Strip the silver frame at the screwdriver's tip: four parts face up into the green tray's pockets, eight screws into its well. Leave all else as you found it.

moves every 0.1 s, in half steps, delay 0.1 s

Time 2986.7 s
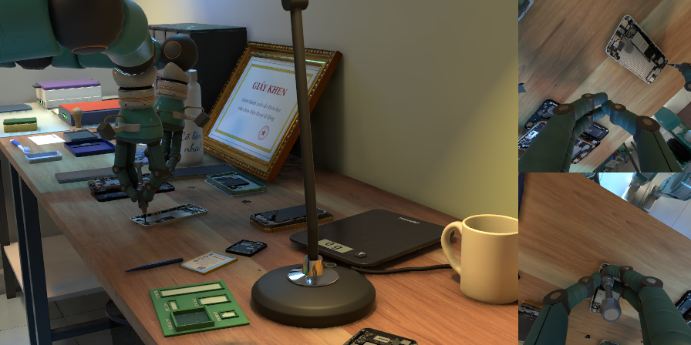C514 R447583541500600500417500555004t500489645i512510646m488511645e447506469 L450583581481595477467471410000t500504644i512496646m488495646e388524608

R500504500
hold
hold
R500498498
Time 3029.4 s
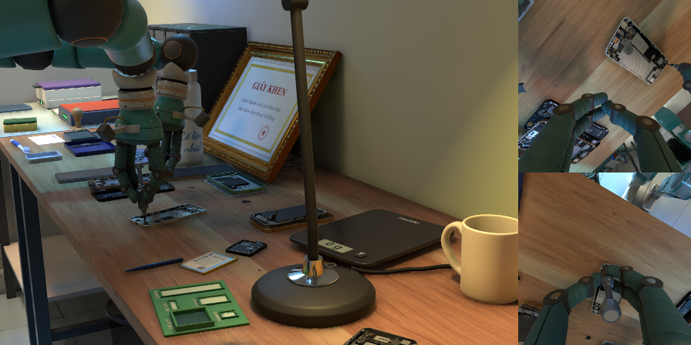C514 R447583541500600500417500556004t500489645i512510646m488511645e447504469 L450583581481595477467471410000t500504644i512496646m488495646e388524609

hold
hold
R500498500
R500494500
hold
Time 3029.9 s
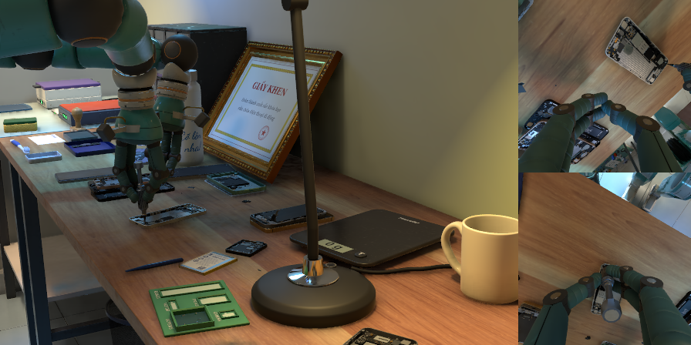C514 R447583541500600499417500556004t500489645i512510646m488511645e447504469 L450583581481595477467471410000t500504644i512496646m488495646e388524609

hold
R500502500
hold
R500504500
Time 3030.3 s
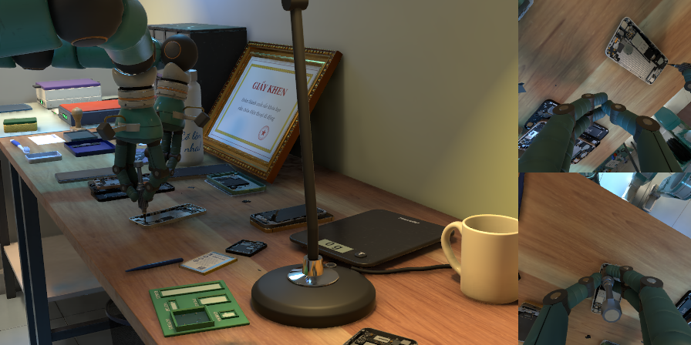C514 R447583541500600499417500556004t500489645i512510646m488511645e447504469 L450583581481595477467471410000t500504644i512496646m488495646e388524609

R500504500
R500504500
R500504500
hold
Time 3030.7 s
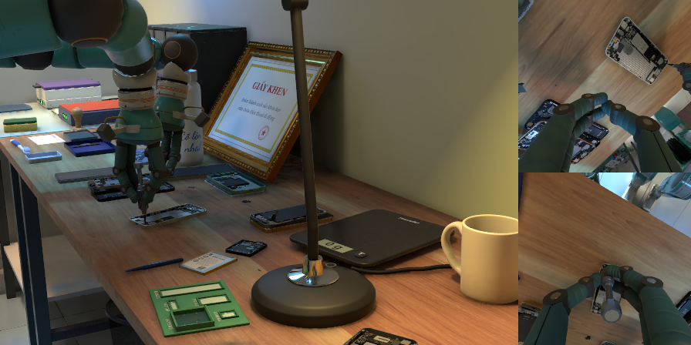C514 R447583541500600500417500556004t500489644i512510646m488511645e447504470 L450583581481595477467471410000t500504644i512496646m488495646e388524609

hold
R500504500500470500500e500498498
R502504500500438500500
R502504500500414500500
R502504502498402500500e500504502
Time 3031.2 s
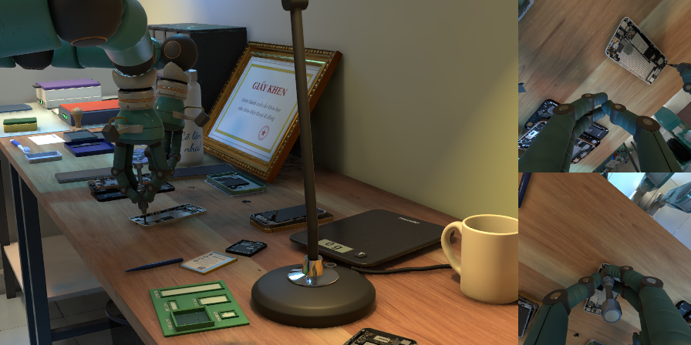C514 R448583541500600500404500529004t500489644i512510646m488511645e447504469 L450583581481595477467471410000t500504644i512496646m488495646e388524608

R500504502498396500500
R501504504498396500500
R500504502500396500500e501504504
R500504502500394500500
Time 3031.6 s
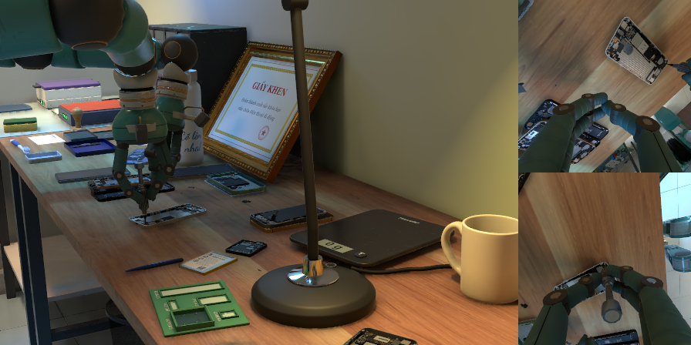C514 R448583542500600500410500457004t500489644i512510646m488511645e447505470 L450583581480595477467471410000t500504644i512496646m488495646e388524608

R500504502500394500500
R500504502498402500500
R500504502498436500500e500502502
hold
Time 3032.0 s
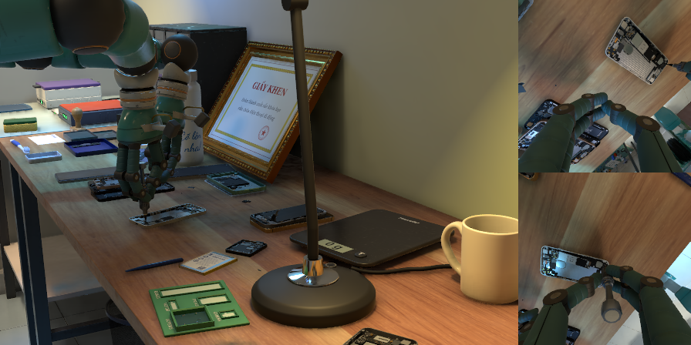C514 R448583543500600500460500408004t500489644i512510646m488511645e447506470 L450583581481595477467471410000t500504644i512496646m488495646e388524608

R500504500
hold
hold
hold
hold
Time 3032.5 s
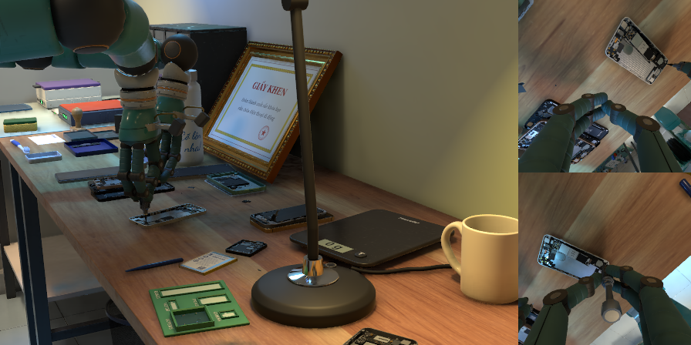C514 R448583543500600500464500407004t500489644i512510646m488511645e447506471 L450583581481595477467471410000t500504644i512496646m488495646e388524609

hold
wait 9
R500502500
R500500500
R500498500
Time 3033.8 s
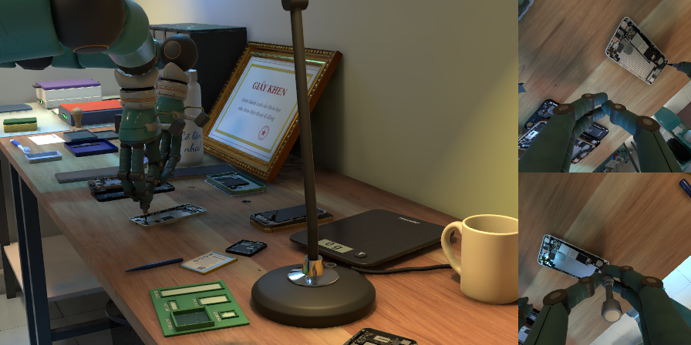C514 R448583543500600499464499407004t500489644i512510646m488511645e447506471 L450583581481595477467471410000t500504644i512496646m488495646e388524609

R500496500
R500492500
R500488500
R500486500500506500500
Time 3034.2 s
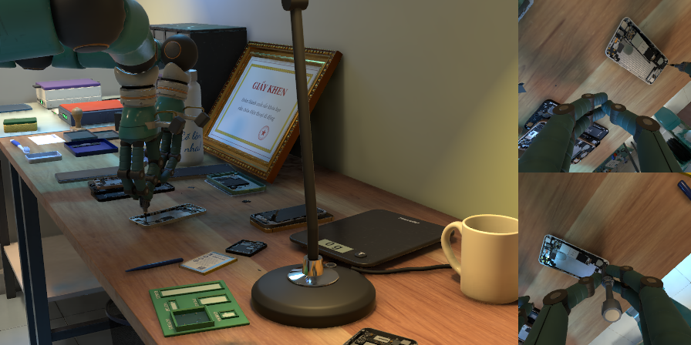C514 R448581543500600500464500407004t500489644i512510646m488511645e447505470 L450583581481595477467471410000t500504644i512496646m488495646e388524609

R500490498500542500500
R501496496500580500500e499492494
R501500496500598500500
R502498498500602500500e498488500
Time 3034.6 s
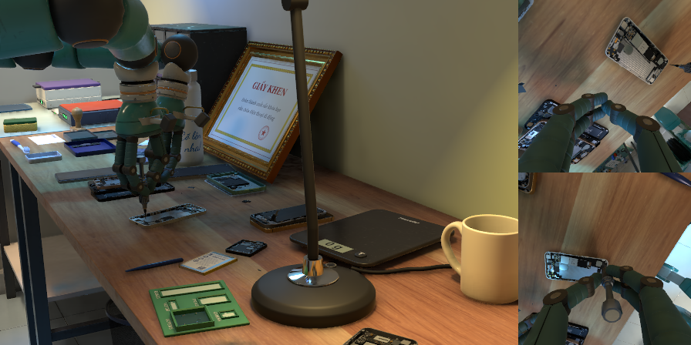C514 R448580542500600499425500434004t500489644i512510646m488511645e447504470 L450583581481595477467471410000t500504644i512496646m488495646e388524609

R500500498502604500500
R500500498502604500500
R497502494500602500500
R497498496500602500500e498488502
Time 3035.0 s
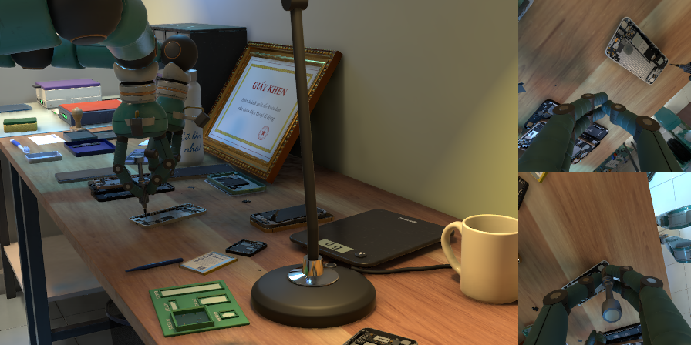C514 R448580541500600500400500504004t500489644i512510646m488511645e447503469 L450583581480595477467471410000t500504644i512496646m488495646e388524608

R498500498500602500500
R498500498500604500500
R498500498500604500500
R496500499500602500500e498490502
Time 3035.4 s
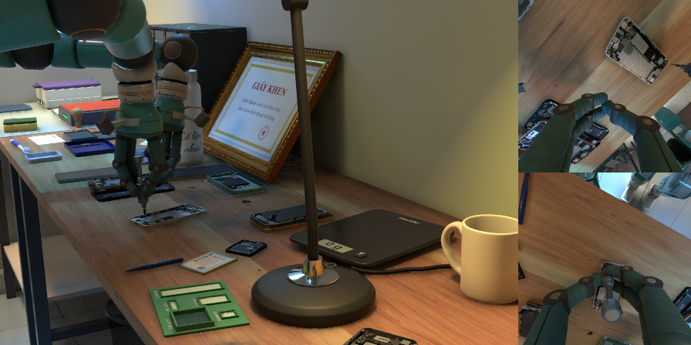C514 R447580541500600500430500571004t500489644i512510646m488511645e447501469 L450583581481595477467471410000t500504644i512496646m488495646e388524608

R496500501502602500500
R496498503502602500500
R496500501500604502500e499492504
R496500501500596502500
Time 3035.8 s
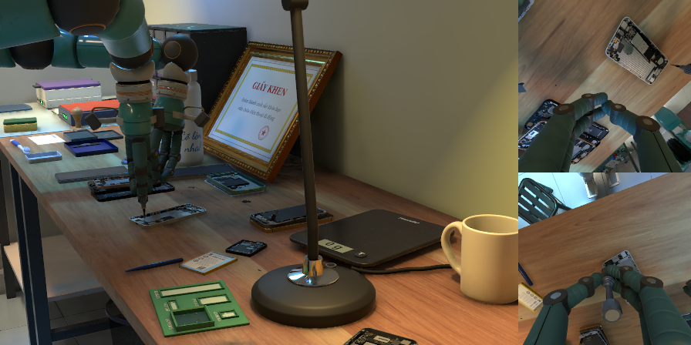C514 R447580541500600500489500599004t500489644i512510646m488511645e446500469 L450583581481595477467471410000t500504644i512496646m488495646e388524608

R498500502500560500500
R500500500500524500500
hold
hold
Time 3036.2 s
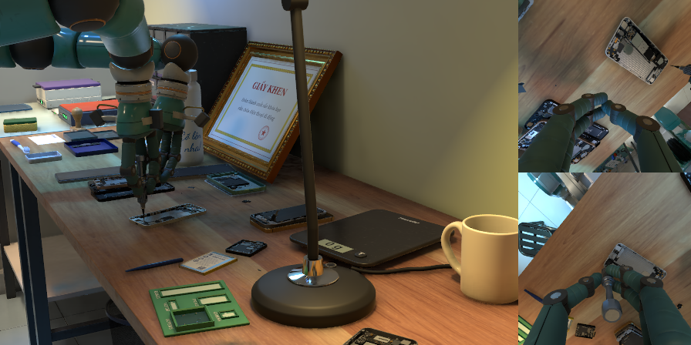C514 R446580541500600500526500597004t500489644i512510646m488511645e446499470 L450583581481595477467471410000t500504644i512496646m488495646e388524608

R500500502500542500500
R500500502500586500500
R500500502500604500500e498490502
R500500502500604500500t500520490i500485494m500482491
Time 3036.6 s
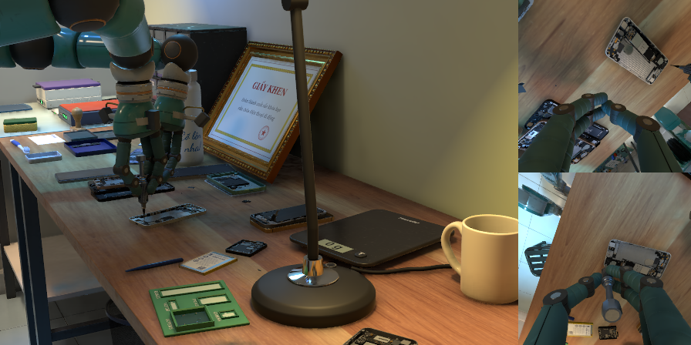C514 R446580541500600500561501579004t500489644i512510646m488511645e446499470 L450583581481595477467471410000t500504644i512496646m488495646e388524608

R501498504500606500500
R502498502500606500500e499486504
R504500499500606500500
R504500501502606500500
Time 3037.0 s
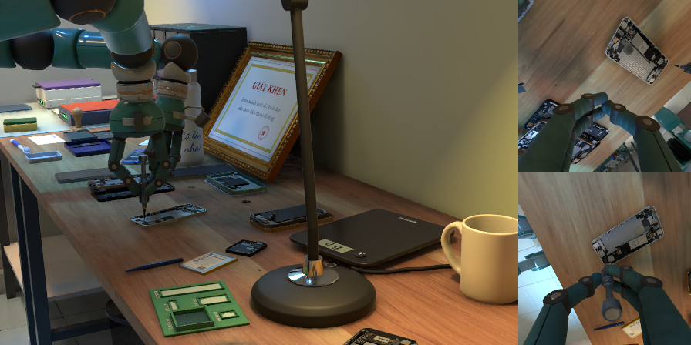C514 R447580542499600500600501504004t500489645i512510646m488511645e446496472 L450583581481595477467471410000t500504644i512496646m488495646e388524609

R502500502500606498500
R502498500500606500500e496488503
R502500500500606500500
R504500497500598500500
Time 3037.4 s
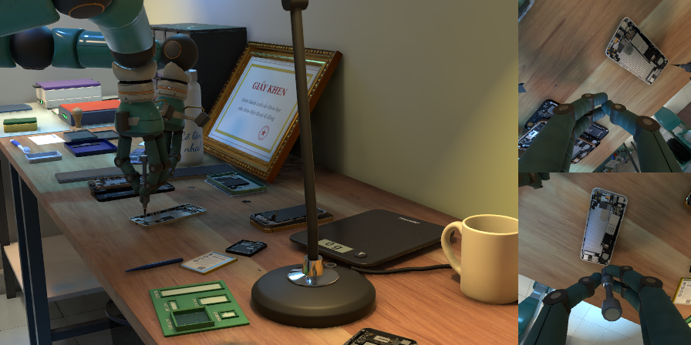C514 R447580542500600500580500440004t500489645i512510646m488511645e445495472 L450582581481595477467471410000t500504644i512496646m488495646e388524609

R504506499500562500500
R508510499500524500500
R506514499t500518491i500487494m500484492
R502510500t500514494i500490496m500487494
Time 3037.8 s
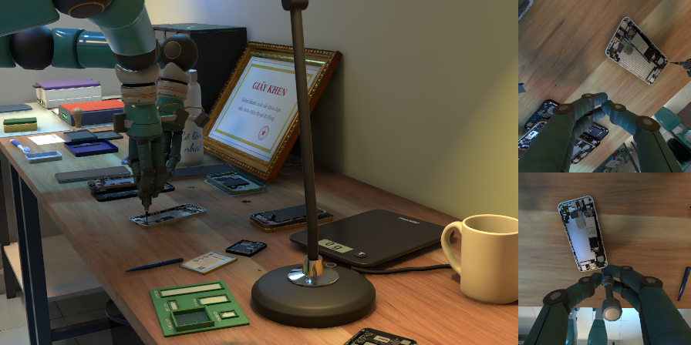C514 R449582542499600499552500414004t500489645i512510646m488511645e445495473 L450583581480595477467471410000t500504644i512496646m488495646e388524608

R500508500
hold
R500504500
hold
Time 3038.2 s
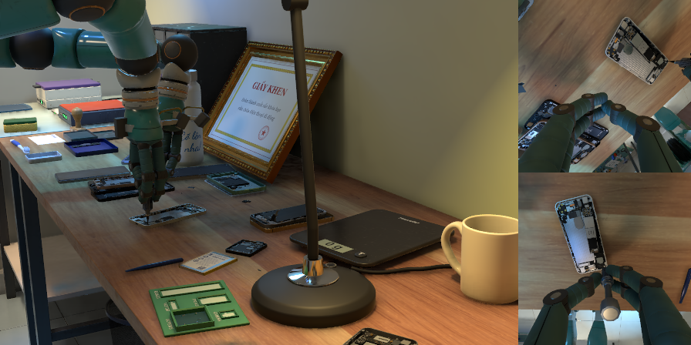C514 R449583542499600499552500415005t500489645i512510646m488511645e445496473 L450583581481595477467471410000t500504644i512496646m488495646e388524608

R500502500
hold
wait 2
R500494500
R500490500e500490500
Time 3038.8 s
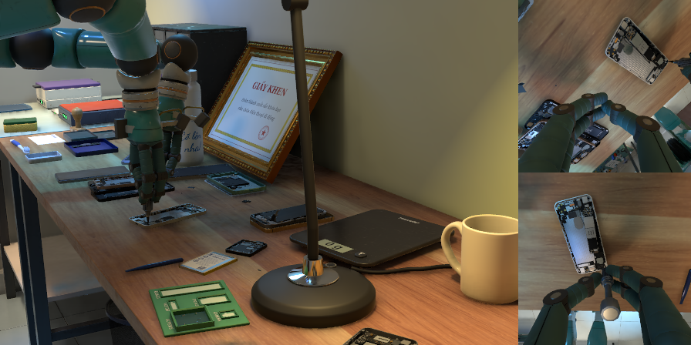C514 R449583542499600499552500415005t500489645i512510646m488511645e445496473 L450583581481595477467471410000t500504644i512496646m488495646e388524608

R500492500e498490500
Re500496500
R496500503
R496500503
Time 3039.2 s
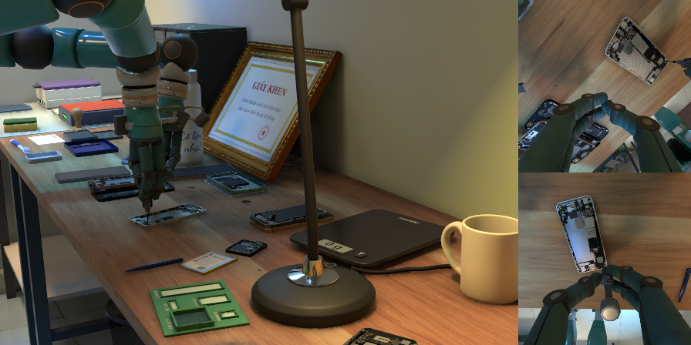C514 R448582542499600499552500415005t500489645i512510646m488511645e445495473 L450583581480595477467471410000t500504644i512496646m488495646e388524608

hold
R498504500
hold
R500504500
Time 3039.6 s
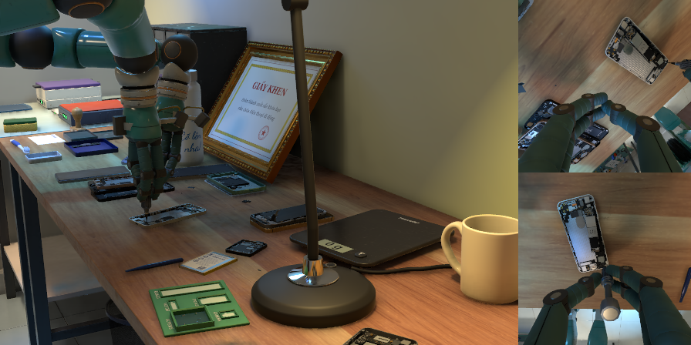C514 R448583542499600499552500415005t500489645i512510646m488511645e445495473 L450583581480595477467471410000t500504644i512496646m488495646e388524608

R502504500
hold
R500504500t500516492i500489495
Rt500518491i500487494m500485493
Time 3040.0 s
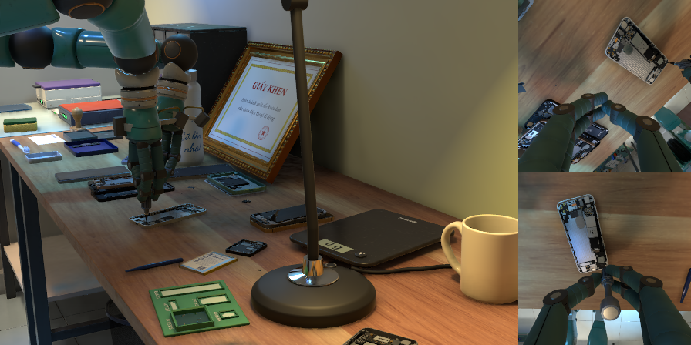C514 R448583542500600500552500415005t500489645i512510646m488511645e445495473 L450583581481595477467471410000t500504644i512496646m488495646e388524608

Rt500520490i500486494m500484493
Rt500521489i500485493m500483492
hold
R500500498
R500496498
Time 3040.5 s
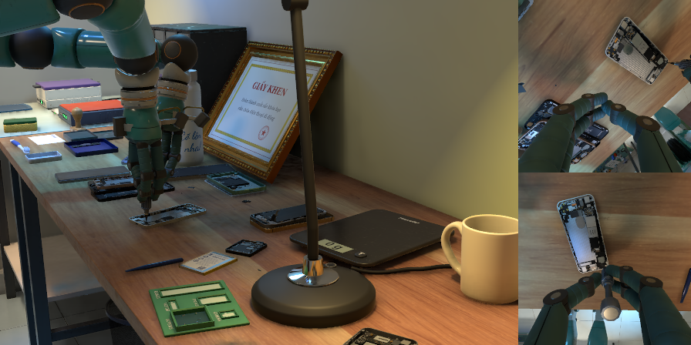C514 R448583542500600499552500415004t500489645i512510646m488511645e445495473 L450583581481595477467471410000t500504644i512496646m488495646e388524608

R500496500
Rt500515493i500489496m500487495
Rt500514494i500490496m500488495
R500502500
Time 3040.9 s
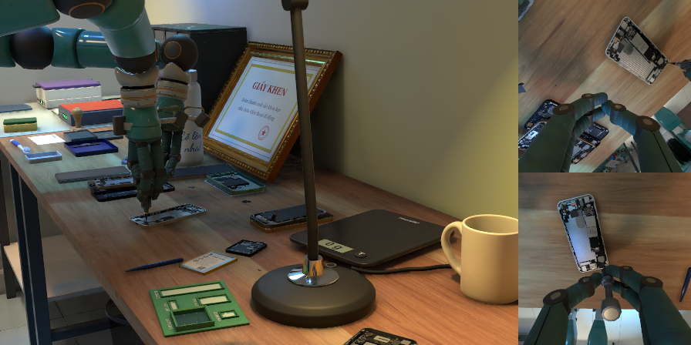C514 R448582542499600499552500415005t500489645i512510646m488511646e445495473 L450583581481595477467471410000t500504644i512496646m488495646e388524608

R500504500
R500506500
hold
R500506500t500516492i500489495m500487494
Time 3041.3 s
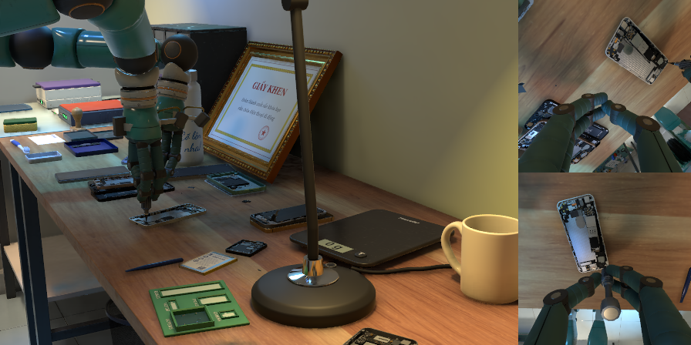C514 R448583542500600500552500415005t500489645i512510647m488511646e445495473 L450583581481595477467471410000t500504644i512496646m488495646e388524608

Rt500518491i500487494m500485493
Rt500520489i500485493m500483492
Rt500521489
hold
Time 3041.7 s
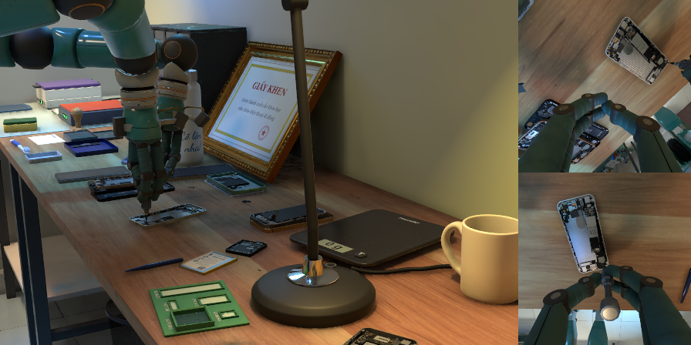C514 R448583542500600500552500415004t500489645i512510646m488511645e445496473 L450583581481595477467471410000t500504644i512496646m488495646e388524608

R500504498
R500500498
R502496500
R502494500
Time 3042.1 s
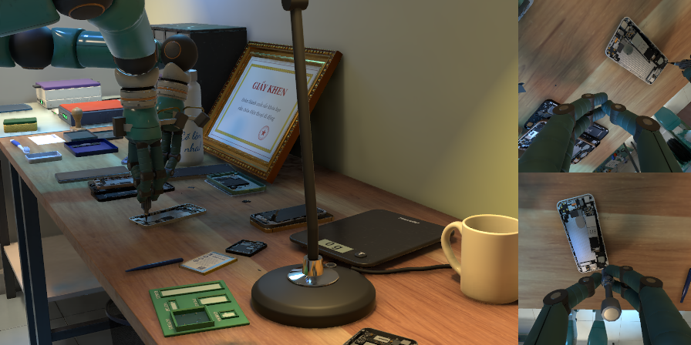C514 R448583542500600499552500415004t500489645i512510646m488511645e445495473 L450583581481595477467471410000t500504644i512496646m488495646e388524608

R500496500t500515493i500489496m500487495
R500500500t500514494i500490496m500488495
R500504500
R500504500t500514493
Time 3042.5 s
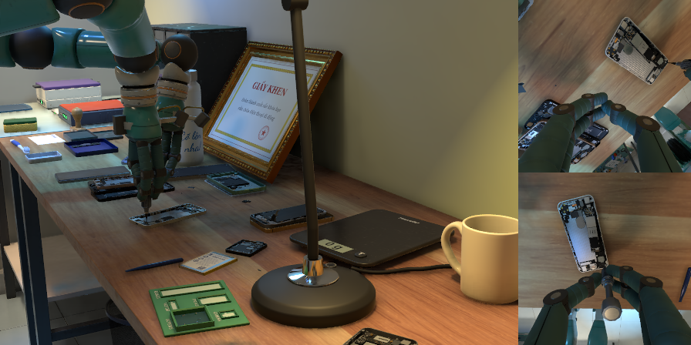C514 R448582542500600499552500415005t500489645i512510647m488511646e445495473 L450583581481595477467471410000t500504644i512496646m488495646e388524608

R500504500
R500504500
R500504500
Rt500516492i500488495m500486494
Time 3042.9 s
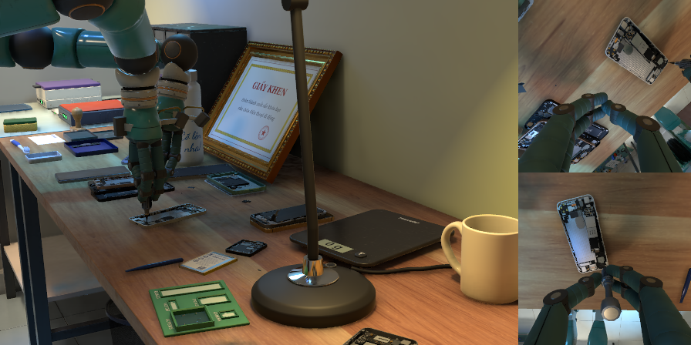C514 R448583542500600499552500415005t500489645i512510646m488511646e445496473 L450583581481595477467471410000t500504644i512496646m488495646e388524608

R500504500t500518491i500486494m500484493
Rt500521489i500484493m500482492
hold
hold
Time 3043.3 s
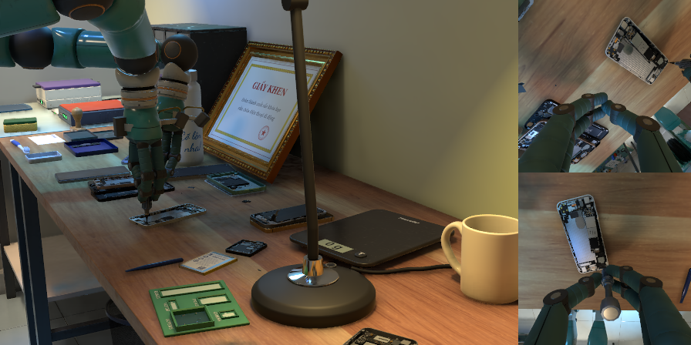C514 R448583542500600499552500415004t500489645i512510646m488511646e445496473 L450583581481595477467471410000t500504644i512496646m488495646e388524608

R500500500
R500496500
R500496500
Rt500515493i500489495m500487494
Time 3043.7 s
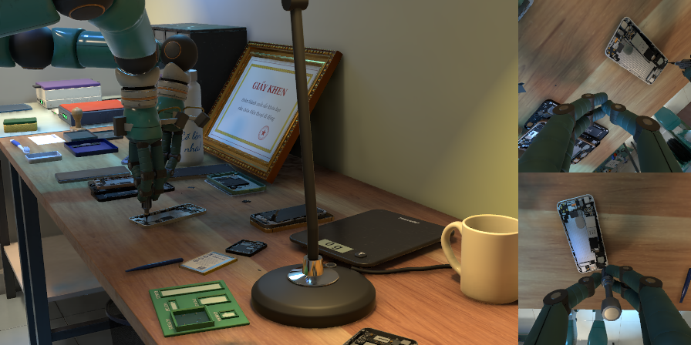C514 R448582542499600499552500415004t500489645i512510646m488511646e445496473 L450583581480595477467471410000t500504644i512496646m488495646e388524608

Rt500514494i500490496m500488495
R500502500
R500504500t500514493
R500506500
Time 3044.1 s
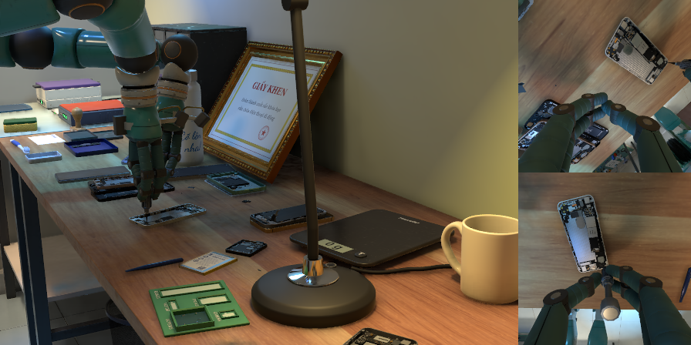C514 R448582542500600499552500415005t500489645i512510646m488511646e445495473 L450583581481595477467471410000t500504644i512496646m488495646e388524608

R500504500
Rt500516493i500489495m500487495
Rt500518491i500487494m500485493
R500504500t500520490i500485493m500484493
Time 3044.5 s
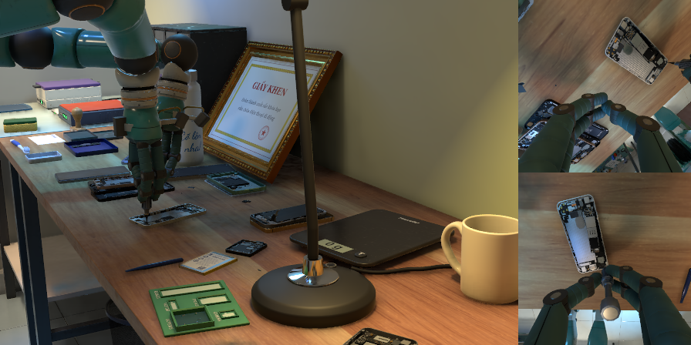C514 R448583542500600499552500415004t500489645i512510646m488511646e445496473 L450583581481595477467471410000t500504644i512496646m488495646e388524608

Rt500521489m500483492
hold
hold
hold
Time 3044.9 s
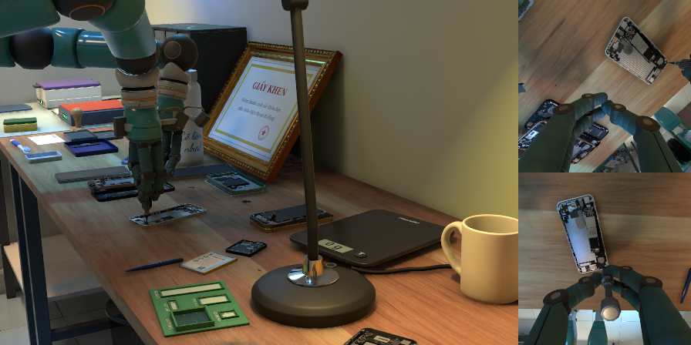C514 R448583542500600499552500415004t500489645i512510646m488511645e445496473 L450583581481595477467471410000t500504644i512496646m488495646e388524608

hold
hold
R500500498
R498496498
R498496500
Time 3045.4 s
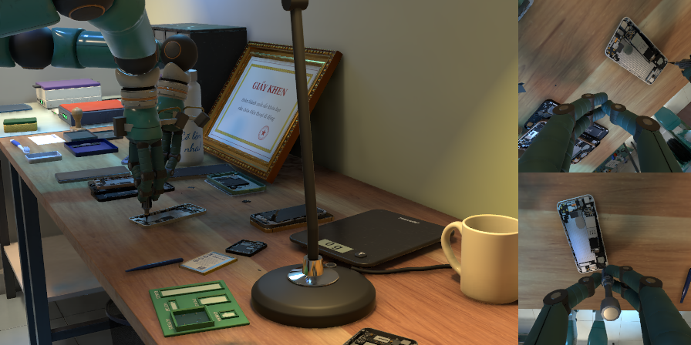C514 R448583542499600499552500415004t500489645i512510646m488511646e445496473 L450583581481595477467471410000t500504644i512496646m488495646e388524608

Rt500515493i500489495m500487495
R500500502t500514493i500490495m500488495
R500502500
R500504500
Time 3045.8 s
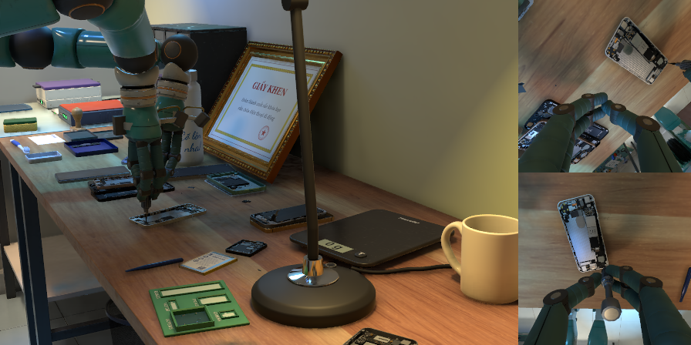C514 R448582542500600499552500415005t500489645i512510646m488511646e445496473 L450583581481595477467471410000t500504644i512496646m488495646e388524608

R500504500
R500504500
hold
R500504500t500515492i500489495m500487494
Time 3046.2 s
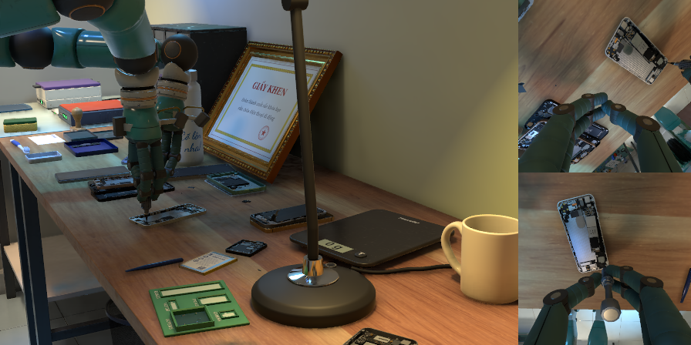C514 R448583542500600500552500415005t500489645i512510646m488511646e445496473 L450583581481595477467471410000t500504644i512496646m488495646e388524608

Rt500517491i500487494m500485493
Rt500520490i500485494m500483493
Rt500520489i500485493m500483492
R500504500500496500500
R500504500500470500500e500498500
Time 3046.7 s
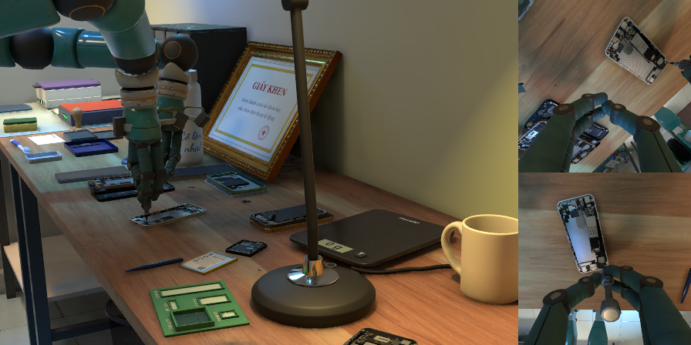C514 R448583542500600499552500415004t500489644i512510646m488511645e445496473 L450583581481595477467471410000t500504644i512496646m488495646e388524608

R500504500500442500500
R498504500500418500500
R498504498500404500500e502506498
R498504498500398500500
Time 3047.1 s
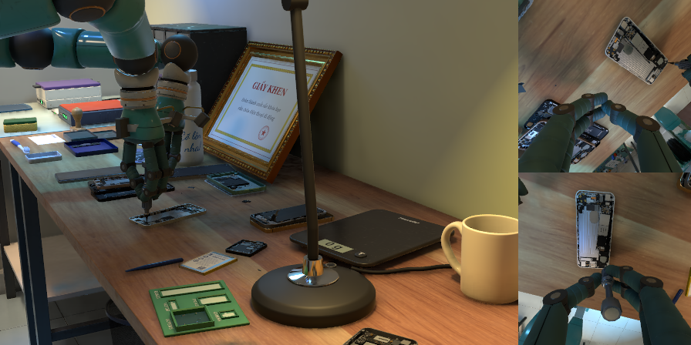C514 R448583542500600500585500447004t500489644i512510646m488511645e446497473 L450583581481595477467471410000t500504644i512496646m488495646e388524608

R498504498500396500500
R498504498498394500500
R497504496498396500500e502508498
R497504496500396500500
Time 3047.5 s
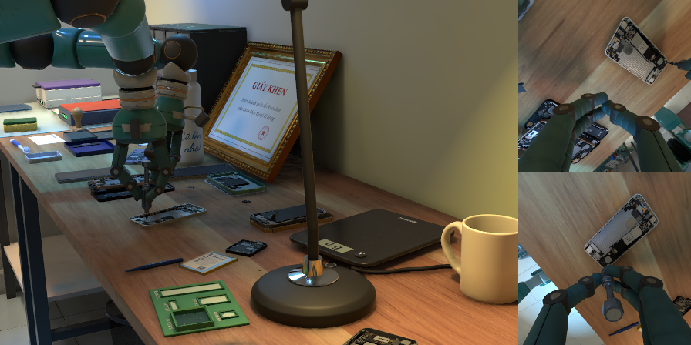C514 R447583542500600500600500510004t500490644i512510646m488511645e446498472 L450583581481595477467471410000t500504644i512496646m488495646e388524608

R497504496500402500500
R497506496498438500500e500502502
R500506498498476500500
hold
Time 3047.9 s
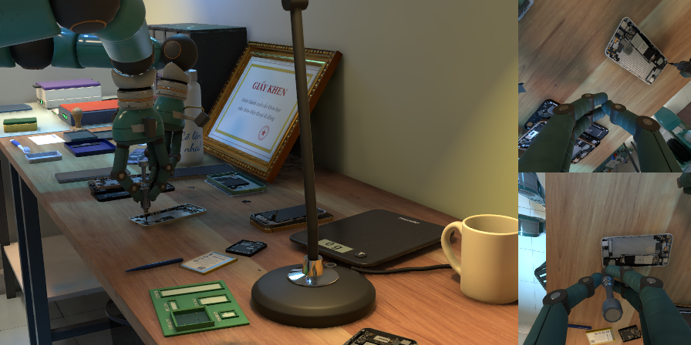C514 R447583542500600500573500568004t500490644i512510646m488511645e446499472 L450583581481595477467471410000t500504644i512496646m488495646e388524608

hold
R500500498
R500496498
R498494498
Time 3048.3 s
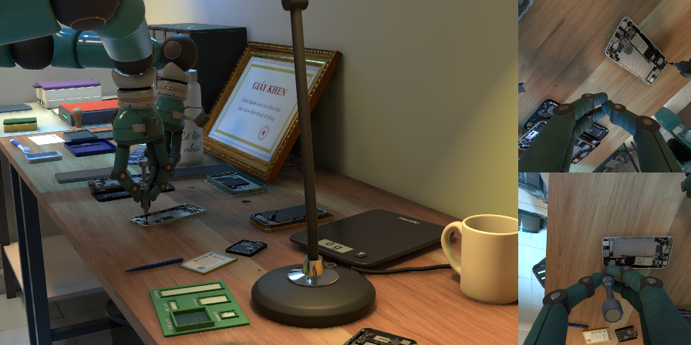C514 R447583541500600499573500569004t500490644i512510646m488511645e446499472 L450583581480595477467471410000t500504644i512496646m488495646e388524608

Rt500515494i500489496m500487495
R500500500t500513494i500490496
R500504500
R500504500
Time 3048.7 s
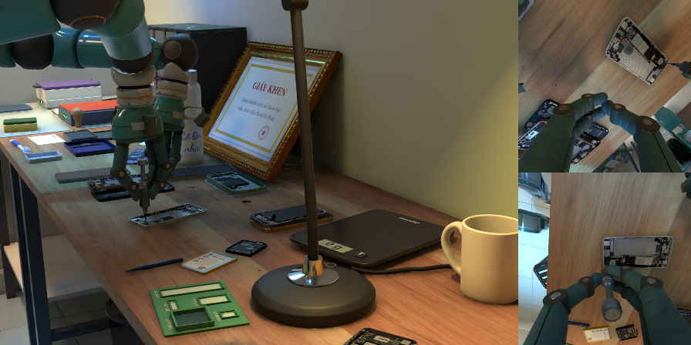C514 R447582541500600499573500569005t500489645i512510646m488511646e446499471 L450583581481595477467471410000t500504644i512496646m488495646e388524608

R500504500
R500504500
R500506500
Rt500516492i500488495m500486494
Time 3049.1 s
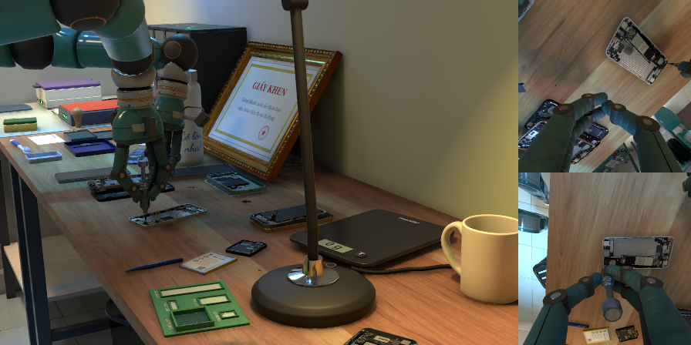C514 R447583541500600499573500569005t500489645i512510646m488511646e446499471 L450583581481595477467471410000t500504644i512496646m488495646e388524608

Rt500518491i500486494m500484493
Rt500520490i500485493m500482492
hold
hold
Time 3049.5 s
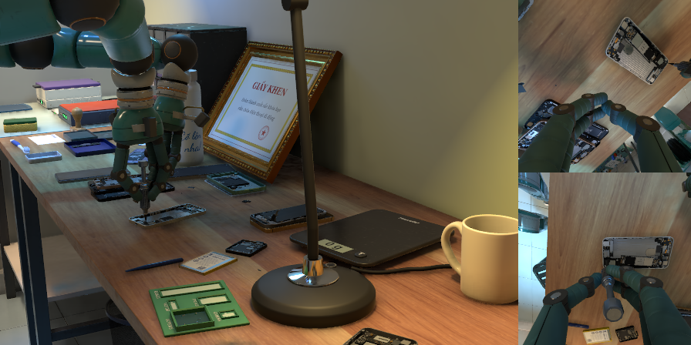C514 R447583542500600500573500569004t500489645i512510646m488511646e446499471 L450583581481595477467471410000t500504644i512496646m488495646e388524608

Ri500485493
hold
hold
R500500498
R500494498
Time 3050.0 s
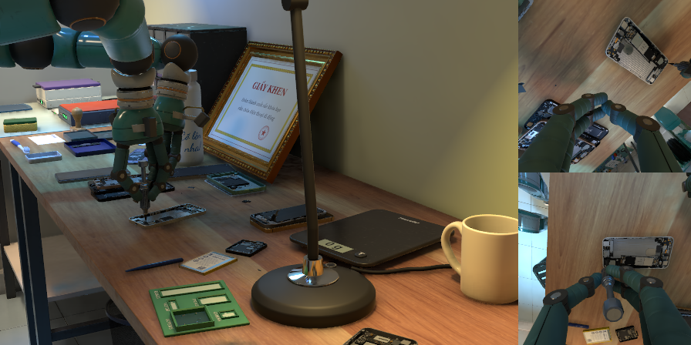C514 R447583541500600499573500569004t500489645i512510646m488511646e446499471 L450583581481595477467471410000t500504644i512496646m488495646e388524608

hold
Rt500515493i500489496m500486494
R500500500t500513494i500490496m500487494
R502502500
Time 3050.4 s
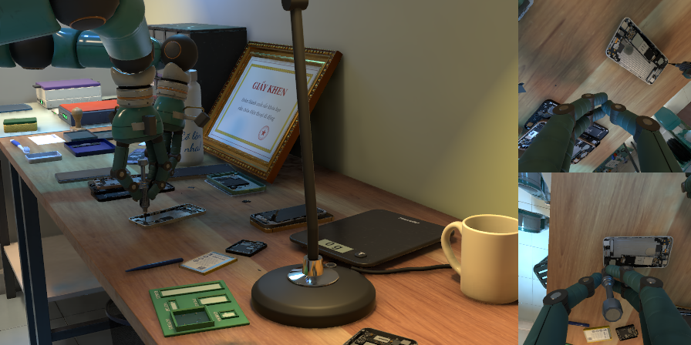C514 R447582541500600499573500569005t500489645i512510646m488511646e446498471 L450583581481595477467471410000t500504644i512496646m488495646e388524608

R502504500t500514494
R500506500
hold
R500504500
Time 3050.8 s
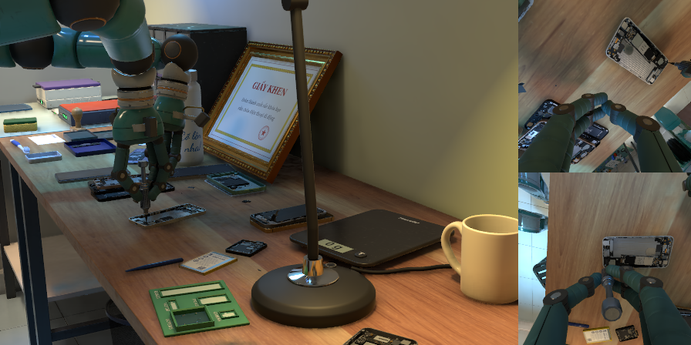C514 R447583541500600499573500569005t500489645i512510646m488511646e446499471 L450583581481595477467471410000t500504644i512496646m488495646e388524608

Rt500516492i500488495m500486494
R500504500t500519491i500486494m500484493
Rt500521489i500485493m500482492
hold
